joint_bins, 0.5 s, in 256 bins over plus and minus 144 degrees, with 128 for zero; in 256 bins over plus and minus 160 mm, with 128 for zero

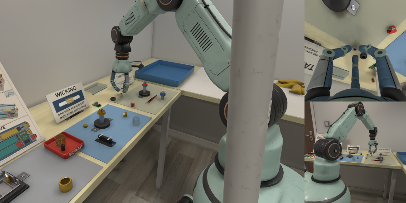R joints 8 32 80 2 57 -119, 549 -72 47, 0 1 -100, -35 94 1, 23, tips 0 -20 147, 17 9 147, -16 10 147. Torso joints 164. Base. Camera -125 475 407, 59 -68 -44, -73 -68 6

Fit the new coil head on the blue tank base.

128 130 128 128 126 128 40 128 128 128 128 128 128 128 128 128 128 128 128 128
